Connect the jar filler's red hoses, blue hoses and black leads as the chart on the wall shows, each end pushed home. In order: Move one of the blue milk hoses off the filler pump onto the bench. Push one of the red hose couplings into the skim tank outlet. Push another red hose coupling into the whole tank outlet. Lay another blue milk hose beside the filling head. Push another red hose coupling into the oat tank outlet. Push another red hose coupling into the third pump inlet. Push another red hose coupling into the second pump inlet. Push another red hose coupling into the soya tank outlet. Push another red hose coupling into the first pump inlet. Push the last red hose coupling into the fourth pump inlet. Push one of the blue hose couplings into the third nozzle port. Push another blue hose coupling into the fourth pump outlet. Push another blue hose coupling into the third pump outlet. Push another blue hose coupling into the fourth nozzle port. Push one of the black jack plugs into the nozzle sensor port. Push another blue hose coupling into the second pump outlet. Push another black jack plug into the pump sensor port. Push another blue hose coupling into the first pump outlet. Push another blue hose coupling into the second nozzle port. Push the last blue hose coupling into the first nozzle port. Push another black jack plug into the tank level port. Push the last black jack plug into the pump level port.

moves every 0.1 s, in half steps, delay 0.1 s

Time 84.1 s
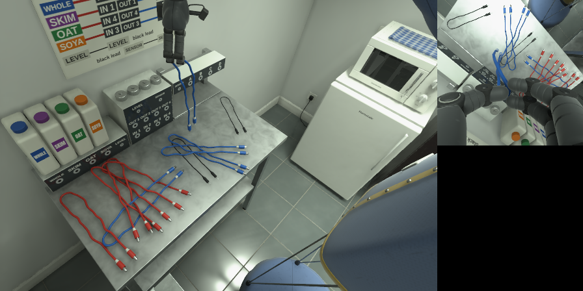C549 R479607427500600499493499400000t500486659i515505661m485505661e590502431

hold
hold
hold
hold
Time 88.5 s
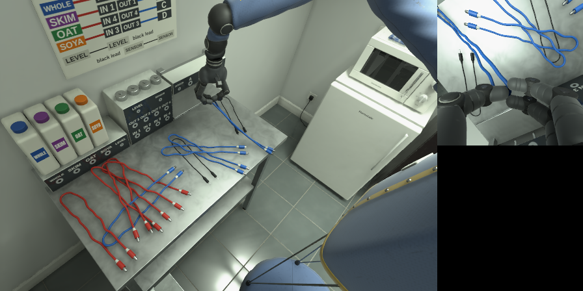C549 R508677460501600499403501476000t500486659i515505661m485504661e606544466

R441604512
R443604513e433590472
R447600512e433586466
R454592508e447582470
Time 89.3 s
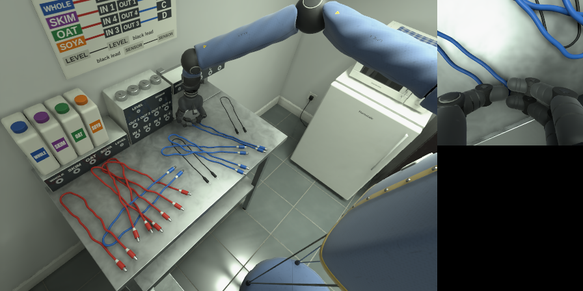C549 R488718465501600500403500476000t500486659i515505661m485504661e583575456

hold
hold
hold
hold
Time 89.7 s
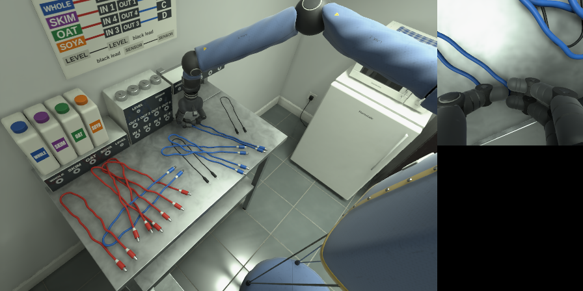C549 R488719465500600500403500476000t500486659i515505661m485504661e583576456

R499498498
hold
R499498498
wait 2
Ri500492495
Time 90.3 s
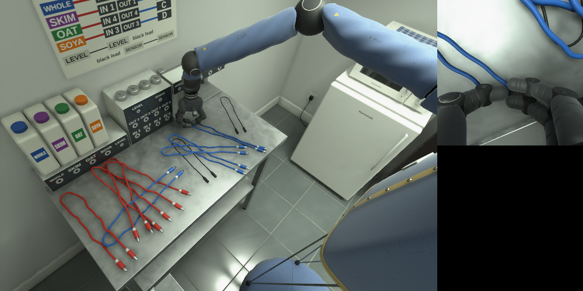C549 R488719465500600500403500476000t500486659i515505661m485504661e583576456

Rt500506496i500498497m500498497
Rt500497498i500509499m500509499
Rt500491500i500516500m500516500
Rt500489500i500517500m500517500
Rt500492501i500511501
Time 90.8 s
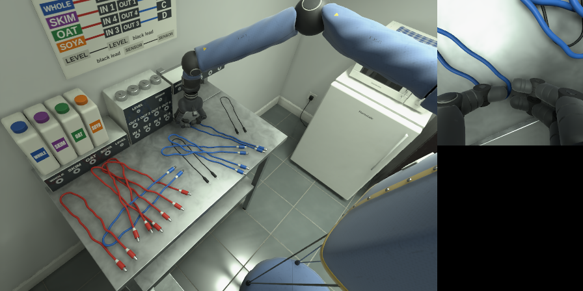C549 R488719465500600500403500476011t500481658i515515660m485514660e583576456

Rt500497500m500505500
Ri500501500
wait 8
R501494498
R511476497
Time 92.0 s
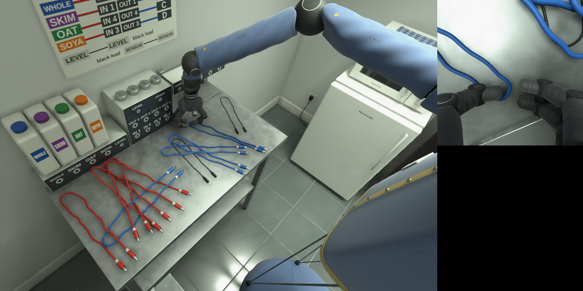C549 R488719465500600500403500476023t500476658i515522660m485522660e583576456

R521456494500498500500
R524434484500492500500
R520424471499482498500
R519436452499456498500e505440496
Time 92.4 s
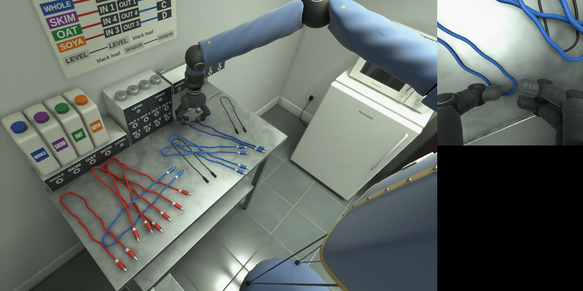C549 R492711464499600501404499473023t500476658i515522660m485522660e588569460

R519458438499430498500
R516470430499420498500e500468494
R518474430500414500500e501474496
R521476431500414500500e494462487
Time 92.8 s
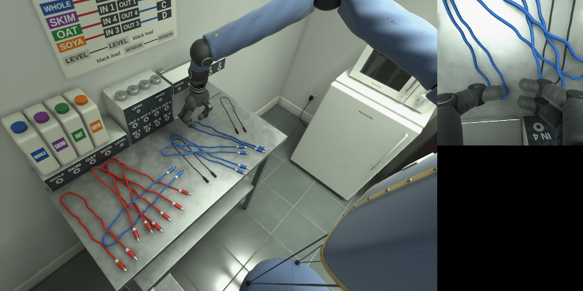C549 R496700452499600500426500433023t500476658i515522660m485522660e590557459

R520474429499414498500e494466487
R520476427499414498500e495480491
R518476430500414500500
R521476431500414500500
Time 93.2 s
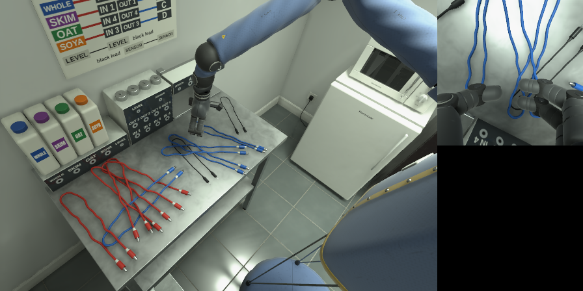C549 R500696437499600500484500401023t500476658i515522660m485522660e590548457

R519476432499416498500
R520476427499414498500e488472481
R520476427500414500500e492480486
R519476432500414500500
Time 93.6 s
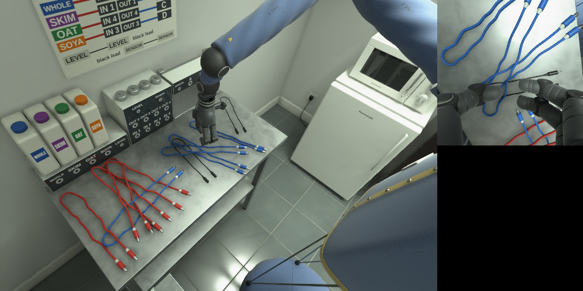C549 R504691422500600500548500412023t500476658i515522660m485522660e588539452

R519476432499414498500
R520476427499414498500
R520476429500416500500e479454458
R518478436500422500500e481456458
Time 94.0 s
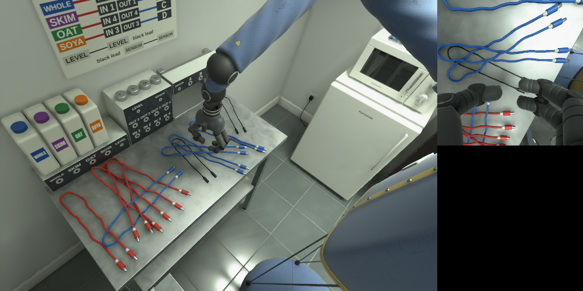C549 R509686407500600500592500461023t500476658i515522660m485522660e585530446

R518480442500428500500e482464462
R513484454499444498500
R509488466499460498500
R506494477500474500500
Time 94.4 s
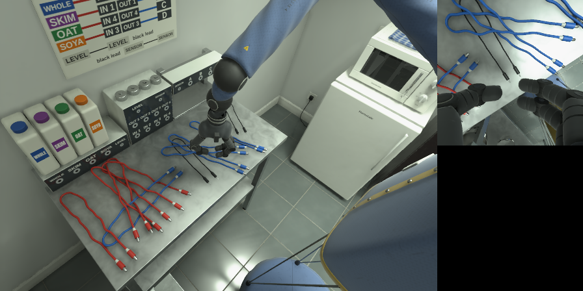C549 R512682395500600500599500514023t500476658i515522660m485522660e581520437

R504494484500484500500
R502494491500492500500
hold
hold
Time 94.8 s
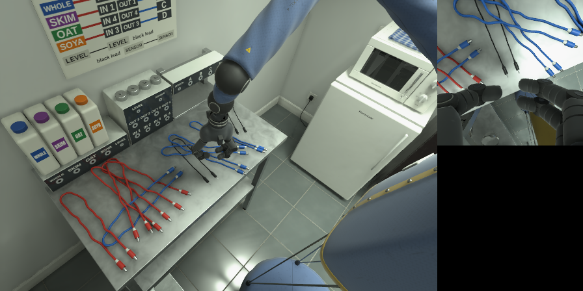C549 R513681391500600500596500528023t500476658i515522660m485522660e580518435

hold
B502501504
B506505515
B512511530
B518516545
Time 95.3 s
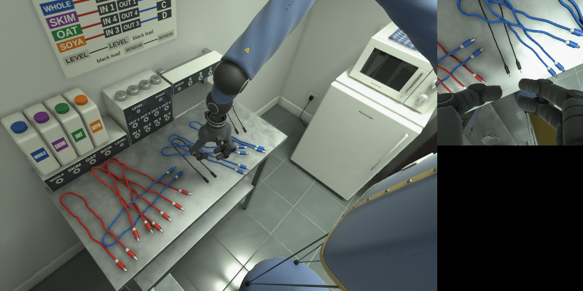C549 R510680389500600500595500530023t500476658i515522660m485522660e576518434

R493502496499500498500 B523520556
B525523564
B526524568
B526523567
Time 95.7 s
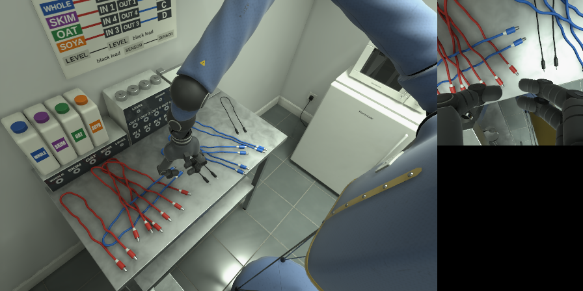C549 R483681369501600499589500545023t500476658i515522660m485522660e541519423

B524521561
B521518551
B516514538
B509508523
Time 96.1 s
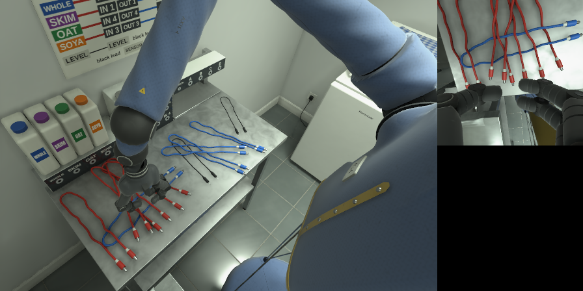C549 R459681341501600500580500561023t500476658i515522660m485522660e506518406

hold
hold
hold
hold
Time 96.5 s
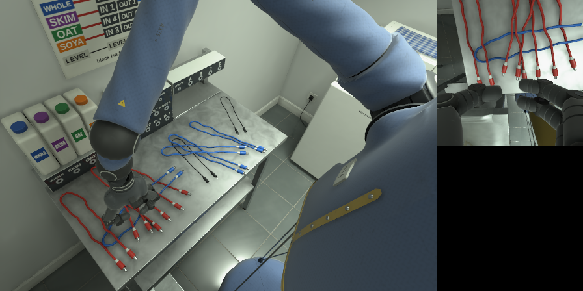C549 R454681333501600500577500564023t500476658i515522660m485522660e499518401

hold
hold
hold
hold
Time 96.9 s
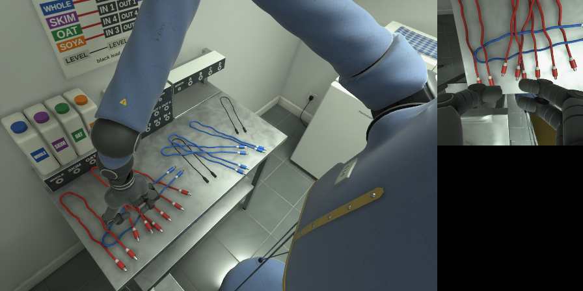C549 R454681334501600500577500564023t500476658i515522660m485522660e499519401

hold
hold
R495518485500496500500
R491540469500490500500
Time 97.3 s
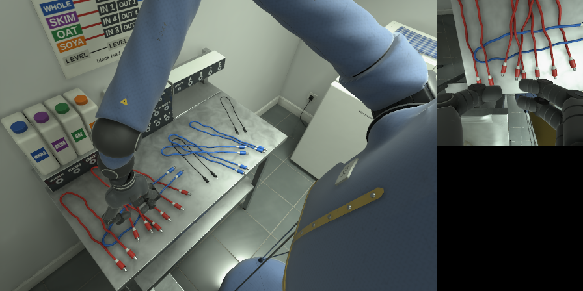C549 R454681334500600500577500564023t500476658i515522660m485522660e499518401

R484562453500484500500
R478578442501480502500e452590466
R480584439501478502500e451620483
R483576444501480502500e460612485
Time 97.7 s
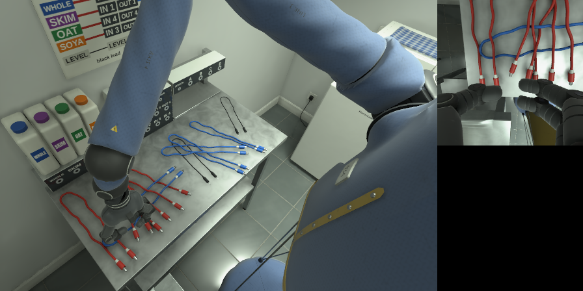C549 R451694325501600500569500572023t500476658i515522660m485522660e491531394

R487560456501484502500e471594488
R493538469501490502500e483572499
R499518484501494502500e492546507
Re497520505
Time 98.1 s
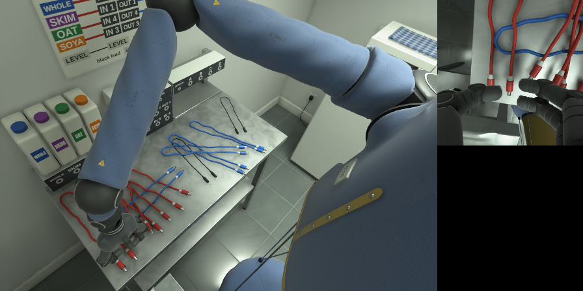C549 R447708316501600500560500580023t500476658i515522660m485522660e484551392

hold
hold
R503498518500514500500
R504500541500526500500
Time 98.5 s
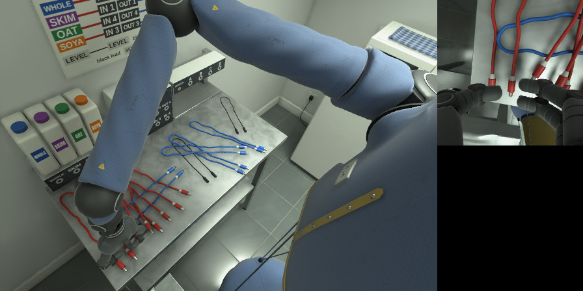C549 R447708315500600500559500581023t500476658i515522660m485522660e484553392

R505502559500536500500
R507502565500544500500
R509500556500538500500
R506500542500528500500
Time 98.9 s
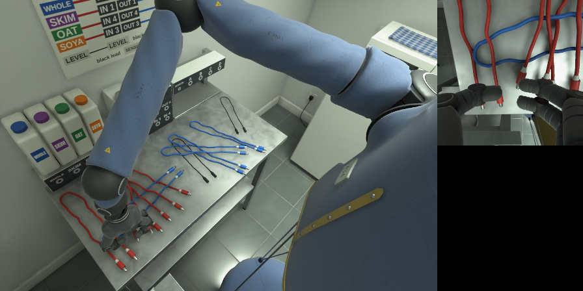C549 R448709327500600500578500562023t500476658i515522660m485522660e487556404

R504500520
R501498502502504499500
Re498496492
hold
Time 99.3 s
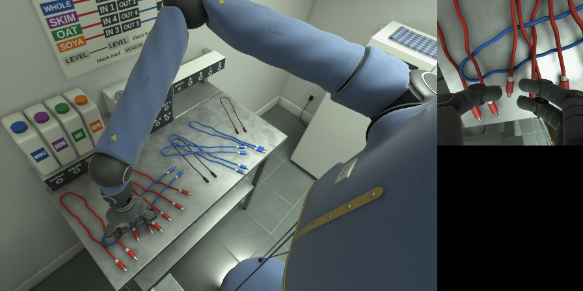C549 R449709333500600500586500552023t500476658i515522660m485522660e489557410

R502498499
hold
hold
R500516500506498492500
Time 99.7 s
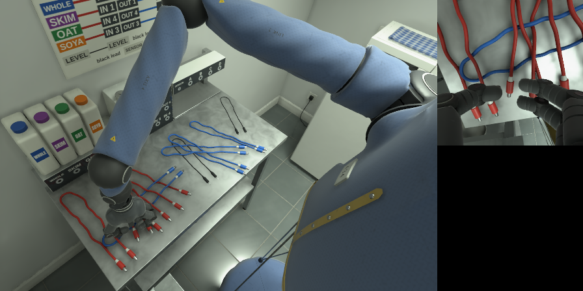C549 R449709333500600500586500552023t500476658i515522660m485522660e489556409

R499534502512496484500
R499542498510498486500
R499536496
R494522495497504505500
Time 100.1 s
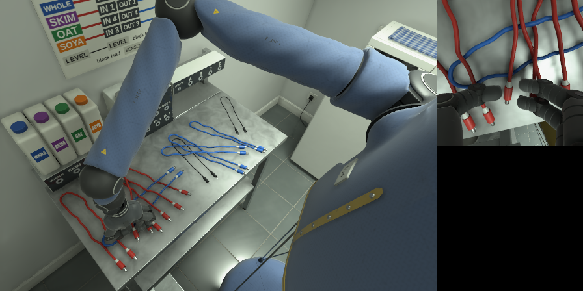C549 R449716333508599506584490553023t500476658i515522660m485522660e486561402

R487506491493510512500
R487504491492510515500
R489506493495508510500
R494506494497504505500
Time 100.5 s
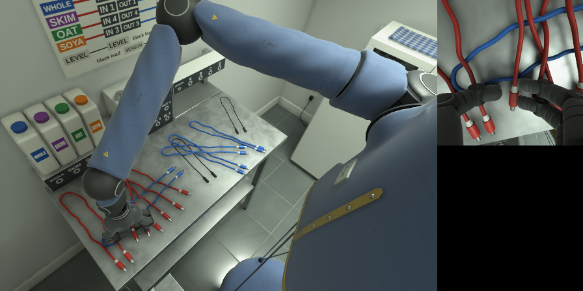C549 R447719332502600502587497548023t500476658i515522660m485522660e486565405

hold
hold
R501504498499500504500m500500501
hold
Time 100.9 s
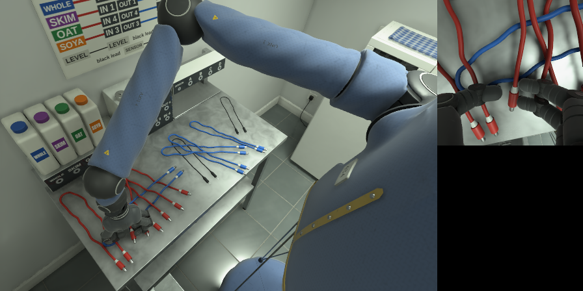C549 R445719332502600501588498547023t500476658i515522660m485522659e487565406

Rm500500502
hold
hold
hold
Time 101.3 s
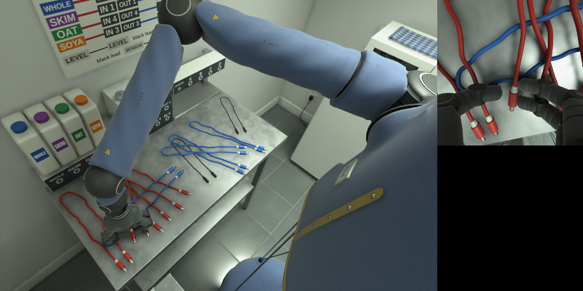C549 R445719332501600501588499547023t500476658i515522660m485522660e487565406

R503506497
hold
hold
hold
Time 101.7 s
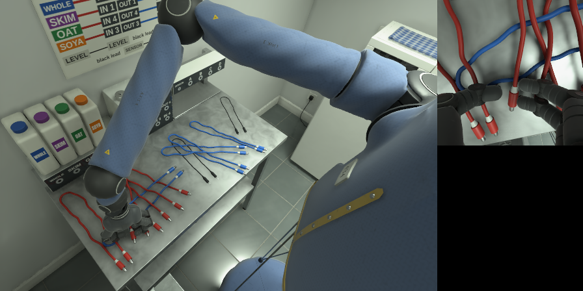C549 R446719332501600501588499547023t500476658i515522660m485522660e487565406

R496502495501504504500
R489502493504508505500
R489508491504510505500
R491512490504508505500
